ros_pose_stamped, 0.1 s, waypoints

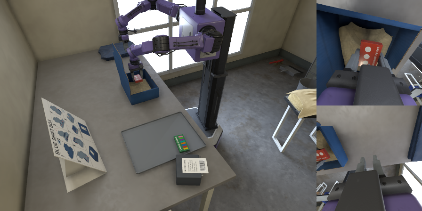R 521 -289 197, 0 0 -100, 16 -99 0, 24. L 487 -32 81, -1 2 -100, -99 -16 1, 54. Base. Camera 593 1207 894, -15 -73 -66, -97 24 -5
right_pose: {position: {x: 0.5213, y: -0.2886, z: 0.1966}, orientation: {x: 0.997, y: 0.080, z: 0.001, w: 0.000}}
right_gripper: {position: 0.0238}
left_pose: {position: {x: 0.4873, y: -0.0320, z: 0.0808}, orientation: {x: -0.760, y: 0.650, z: 0.010, w: 0.004}}
left_gripper: {position: 0.0537}
base: {forward: 0.0000, left: 0.0000, turn_left: 0.000}

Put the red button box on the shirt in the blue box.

right_pose: {position: {x: 0.5222, y: -0.2868, z: 0.1974}, orientation: {x: 0.997, y: 0.079, z: -0.001, w: 0.002}}
left_pose: {position: {x: 0.4901, y: -0.0394, z: 0.0358}, orientation: {x: -0.760, y: 0.650, z: 0.002, w: 0.003}}
left_gripper: {position: 0.0494}
base: {forward: 0.0004, left: 0.0000, turn_left: 0.000}
